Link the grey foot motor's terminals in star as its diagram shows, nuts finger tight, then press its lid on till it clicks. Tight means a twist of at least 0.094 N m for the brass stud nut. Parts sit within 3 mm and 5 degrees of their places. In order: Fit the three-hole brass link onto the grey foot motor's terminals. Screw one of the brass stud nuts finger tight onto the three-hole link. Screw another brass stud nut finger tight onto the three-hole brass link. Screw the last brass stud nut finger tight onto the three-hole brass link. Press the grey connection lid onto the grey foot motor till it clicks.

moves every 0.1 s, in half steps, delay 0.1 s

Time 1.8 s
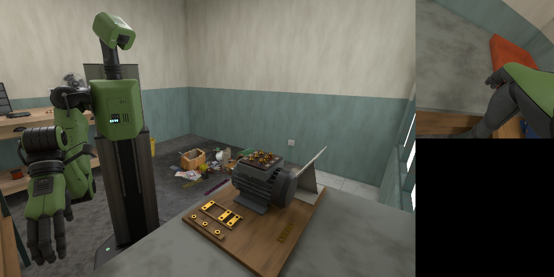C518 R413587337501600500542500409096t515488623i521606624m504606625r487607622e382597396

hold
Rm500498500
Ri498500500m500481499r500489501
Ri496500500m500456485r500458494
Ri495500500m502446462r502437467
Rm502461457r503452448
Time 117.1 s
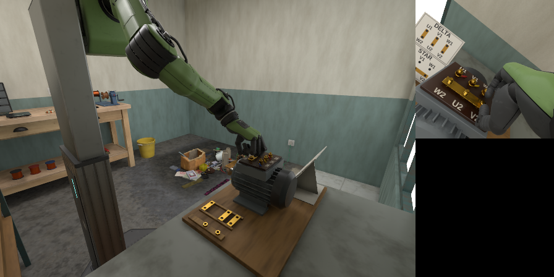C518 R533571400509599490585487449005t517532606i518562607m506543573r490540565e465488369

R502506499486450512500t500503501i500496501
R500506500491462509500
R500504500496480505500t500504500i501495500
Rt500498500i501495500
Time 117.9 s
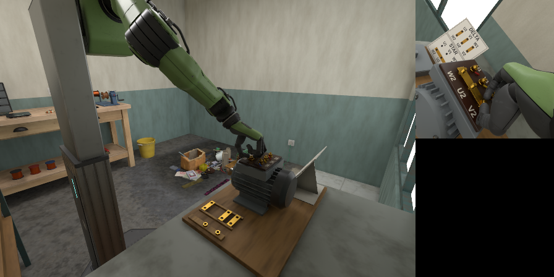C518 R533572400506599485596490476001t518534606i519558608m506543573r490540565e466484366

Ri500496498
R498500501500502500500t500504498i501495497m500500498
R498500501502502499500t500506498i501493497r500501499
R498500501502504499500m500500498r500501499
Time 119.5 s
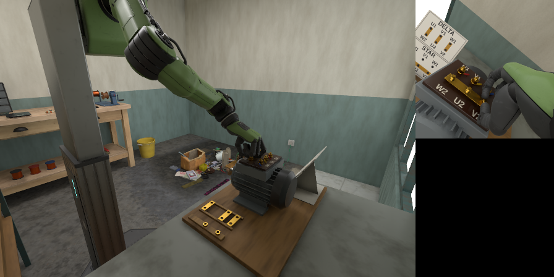C518 R533572400511599494578487438001t516535606i519559608m507544566r490542559e464492371

R497500499507532492500
R497500499507534492500t505514493i503484490m500500499r500500499
R497500499509536491500t506515492i504483489
R497500499508534489500t504512494i502487492
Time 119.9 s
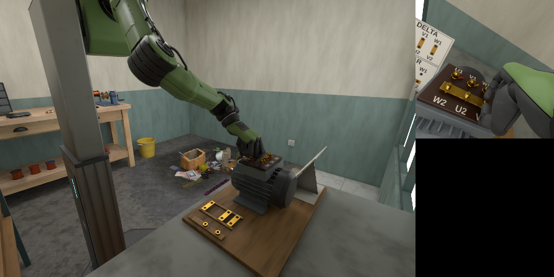C518 R533572401516599496561487422001t515535606i519559609m507544565r490542558e463496374

R498502501505522493500t501504498i500495497
R497500499t500499500i500501500m500500501
R497500499500502500500t501497500i500502500
R496496497498500501500t500496501i499503500
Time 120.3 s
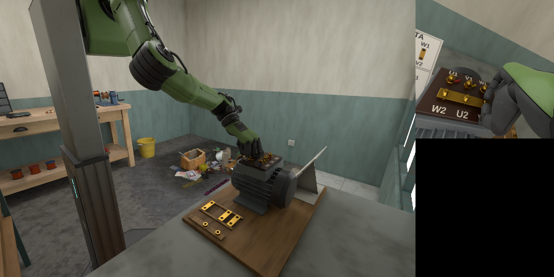C518 R533572401518598497554487417003t515534606i518560608m507544566r490542558e463497375

R494494496498498501500t500495500i500504500
R493492495496494502500t500496500i499506499m500500503r500499504
R492492493496494502500t502497500m500499505r500499505
R493490495497494499500i500502500m500500506r500499505
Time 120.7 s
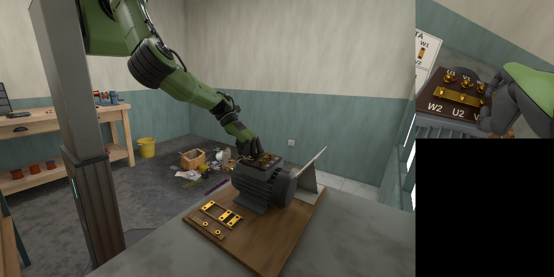C518 R532571400518598495556486419011t516529606i517566608m507544569r490541561e463495374

R494492496498496501500r500499504
R496496497498496501500m500500503
Rr500500502
hold
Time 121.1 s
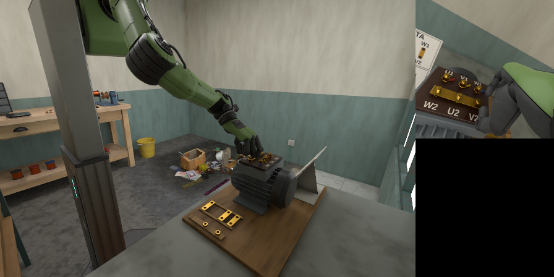C518 R531569399518598494558485420011t517528606i518566608m507543574r490540565e463494372

hold
R501500502496484505500t500501500i500498499
R506500504492464511500t501504499i501495498m500500498r500500498
R512502505486440516500t500502500i500498499m499500500r500499500
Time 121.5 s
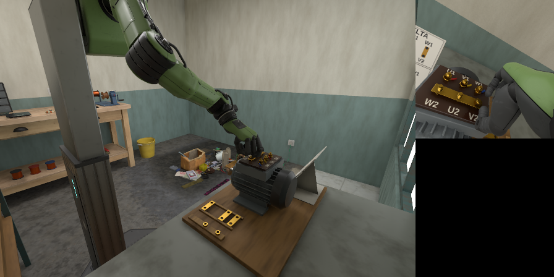C518 R532569399515599493568485428009t517530606i518564607m507543573r490541565e464492371

R513504507480422522500t501504499i501496499m500500498r500500499
R510504506476412523500t500499501i499501501m500500501r500500501
R506504504477412521500t500501501i500498501
R504504503480424517500t500503501i500496501
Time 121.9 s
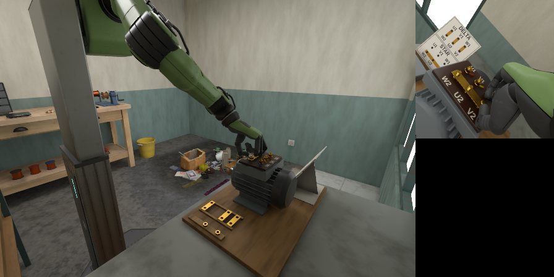C518 R533570400507599485595489472006t518531606i518562607m506543573r490540565e466485367

R501504502482438514500t500504500
R501504502487456509500t500504500i501495500
R500504500491470505500i500497500
R498502501496486502500t500501498i500497498
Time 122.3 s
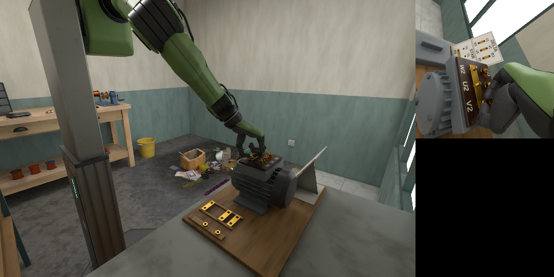C518 R534571400507597476599496513001t517535607i518558608m506543574r490540566e470477364

R500502500500498500500t501508494i502490493m500500498r500500498
R500502500504512498500t502515490i504483488m500500497r500500497
R498500501507524496500t502517490i504482488m500500497r500500497
R497500499512538494500t503518490i504481488m500500497r500500497
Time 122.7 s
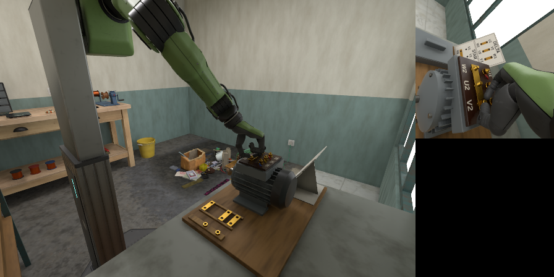C518 R534571400507597477599496512001t517535605i518558608m506543571r490540563e470476364

R497502499515552490500m500500497r500500497
R497502499519568488500i504480487m500500497r500500497
R497502499523578484500t505519489m500500497r500500497
R497502499524584481500
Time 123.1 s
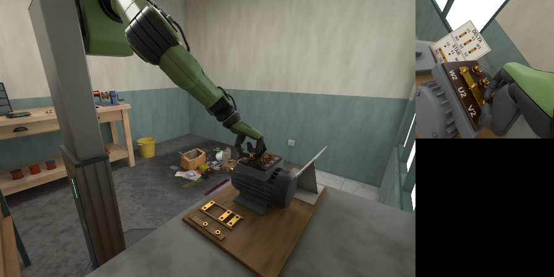C518 R533571400506599485596490473001t514535606i519559608m506543568r490540560e467483366

R498504501523586479500m500500497r500501498
R499502503522588477500
R500502504521586476500
R503502505519586475500t508518489m500501498r500501499
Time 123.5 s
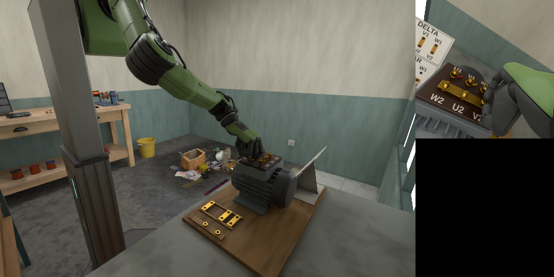C518 R533572400517598496556487418000t513535606i519558608m506543564r490541557e463497375

R503500505516586474500
R504500507511584474500
R508500507506580477500m500501500r499501499
R510498506503568480500
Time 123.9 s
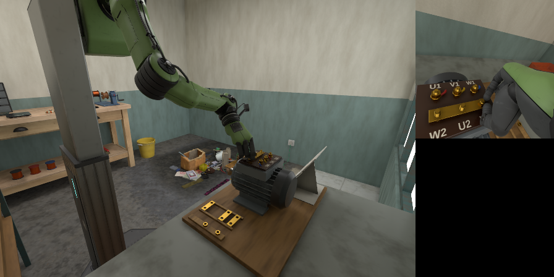C518 R532572400531595490500490401000t513536605i519556608m506545563r490542556e464506386

R513498507501554484500
R513496504499538489500
R513496504499526494500t508513493i503488491
R513496504498516496500t504504498i501495497
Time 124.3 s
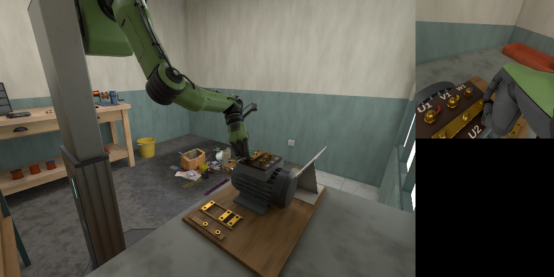C518 R532572400533592481472490405000t512537605i519555608m506545563r489543556e467509393

R513496503499506498500t501499500i500501500
R512496501501486502500t501497501i500502500
R508496498502462508500t501496501i500503499
R504496494499436516500t502495501i500503499
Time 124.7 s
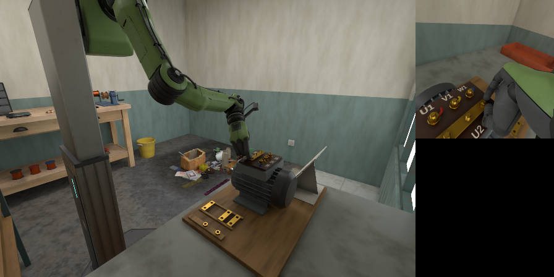C518 R533571401534592482474490404001t510536605i518558608m506545563r489543556e467509394

R497494490494416523500t503492502i499508500m500499504r500498504
R491492491491410527500t504495501m500499506r500499505
R488492495486416525500t504497500m500500506r501499505
R492494497488434520500t503500500m500500506r501499505
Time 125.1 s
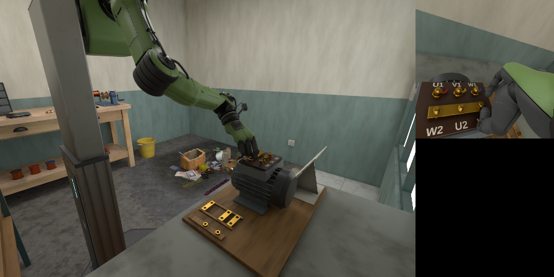C518 R532570399525597494532486406012t515528606i518566608m506544568r489542560e463501380

R497498499491454513500m500499505r500499505
R500500500495476507500r500499504
Rm500500502
hold
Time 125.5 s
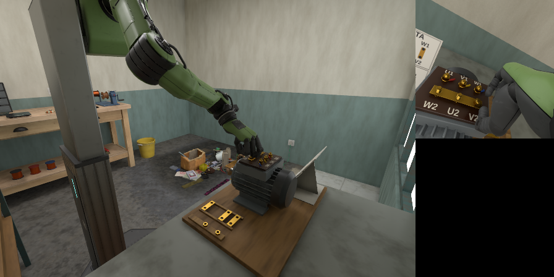C518 R531570399517598494559485420012t517528606i518566608m506543574r490540566e463494372

hold
R501500502499490503500t501502499i500498499
R504500503495478507500t501505499i501495498m500500498r500500498
R508500503490462512500t500502499i500498499m499500500r500501500
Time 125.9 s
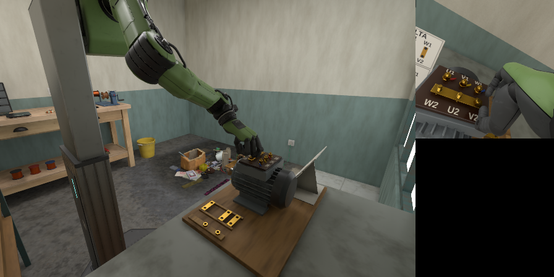C518 R531570399516599494564485425009t517530606i518564607m506544574r490540565e463492371

R509502504488448515500t500504499i500496499m500500498r500500498
R510504506484434517500t500498501i500501501m500500501r500500501
R510504506480428519500
R507502505480424517500
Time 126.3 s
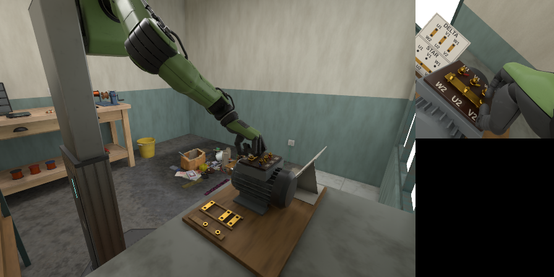C518 R533570400508599488591488460008t518531606i518563607m506543573r490540565e466485367

R504502503480424517500
R501504502480428514500
R500504500481438512500t500504500i500496500
R500504500486452507500t500505500i500495500
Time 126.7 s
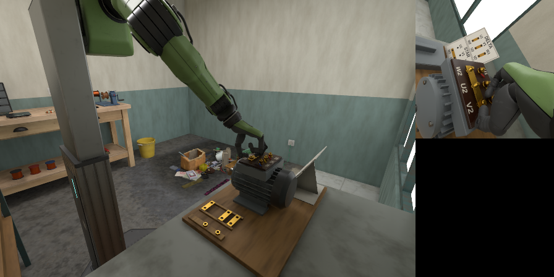C518 R534571400507597477599496511008t518530606i518563608m506544574r490540566e470476364

R500502500491466505500i500495500
R501502502496482502500i501495500
Rt500501500i501495500
R500502500500502500500i500501500
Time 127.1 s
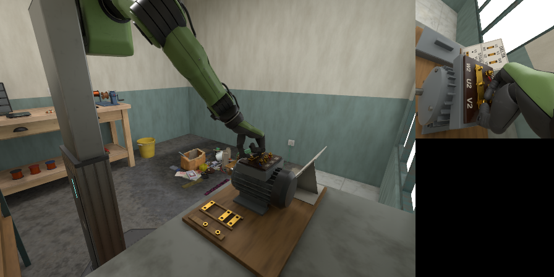C518 R534571400508596474596499527001t517534606i519558608m506544574r490540566e471474364

Rt501505497i501494496m500500499r500500499
Rt501511493i502488492m500500497r500500497
Rt501509494i502488493
Rt502511494i503487493m500500497r500500497
R497500499500502500500t502512494m500500497r500500497
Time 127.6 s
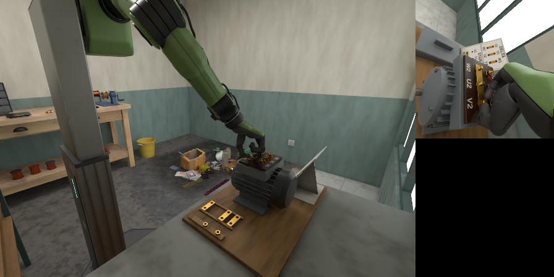C518 R534571400508596474597499526001t517534606i518558608m506544571r490540563e471475364

Rt502513494i503486493m500500497
R497500499502504499500t502513493i503485492m500500497r500501497
R497500499502508499500
R497500499504512498500t502514492i503484491m500501497r500501498
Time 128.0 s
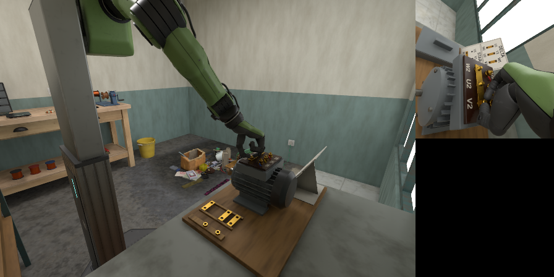C518 R534571400508596474597499525001t517535606i518558608m506544568r490541560e471474364

R497502499504516498500
R497502499505518497500t502516491i503483489r500501499
R497502499507522496500
R497502499507524496500
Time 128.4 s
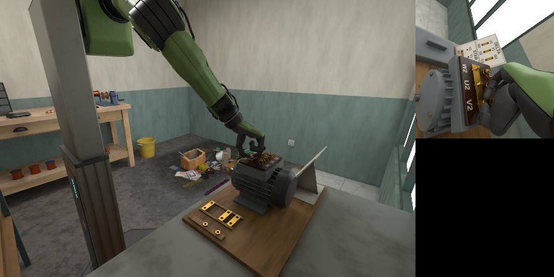C518 R534571400507597476599497515001t517535606i519558608m506545565r490542558e470476364

R497502499507526496500t503517490i503482488m500500499r500500499
R497502499507526496500t504518489i503481487
R497502499507526496500
R497502499507526496500
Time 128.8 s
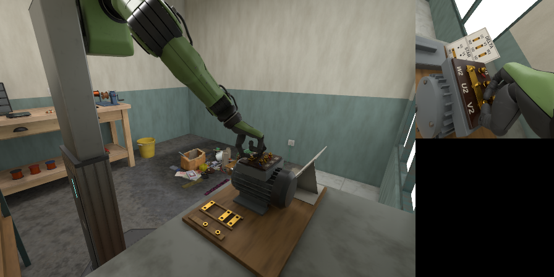C518 R534571400506598480600494498002t515535606i519558609m506545564r490542557e469479365

R497502499507528496500
R497502499508530494500t506519488i503480486m500500499r500501499
R497502499510532493500
R497502499510534493500
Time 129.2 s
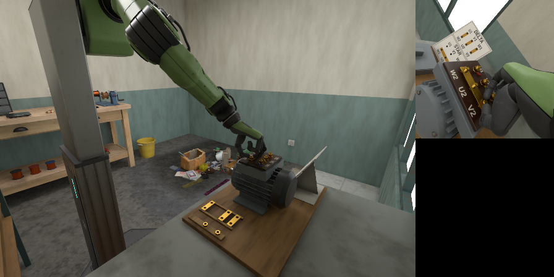C518 R533571400506599485597491477002t513535606i519559609m506545563r490543556e466484366

R497502499510538493500
R498502501510536493500t506514492i502484490
R498502501506524495500t503505498i501494498
Rt500499500i499501500
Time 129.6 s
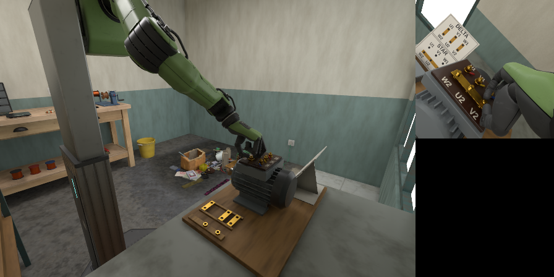C518 R533571400508599490588488455002t513535606i520559609m506545563r490543556e465488369

R500500500502506499500t500497500i499502500
R497498499503510496500t499495501i499503500
R494494496505524493500t500495500i500504500
R491492496508536489500t502496500i499506500m500499505r500498504
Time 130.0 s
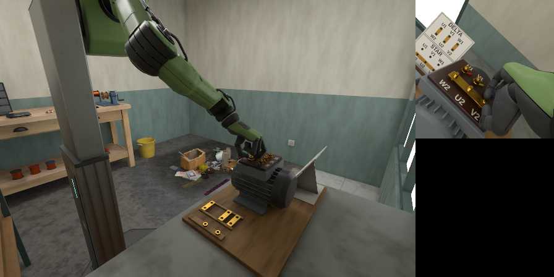C518 R533571400509599491585488449007t513531606i519561608m506545563r490543556e464489369

R490492494511544486500t503497500m500498507r500499505
R491492496511544486500t503498500m500499507r500499505
R494494496508536489500t502499500i499500499m500500506r500499505
R496496497504524494500r500499505
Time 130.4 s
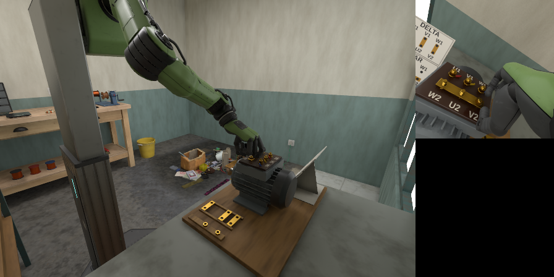C518 R531570399516599495565485425012t516528606i518567608m506543571r490542561e463492371

R497498499503512496500t501500500r500499504
Rm500500501
hold
hold
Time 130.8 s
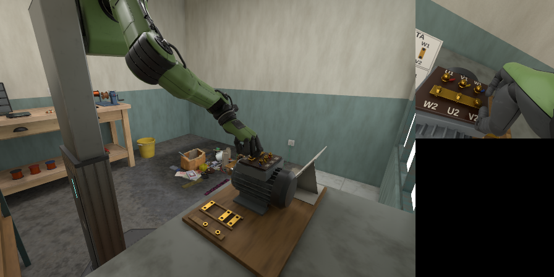C518 R531569399518598495558485420012t517528606i517566608m506543574r490540566e463493372

R500492500497500499500
R496486497
R479486486495502498500
R459494467494504501500
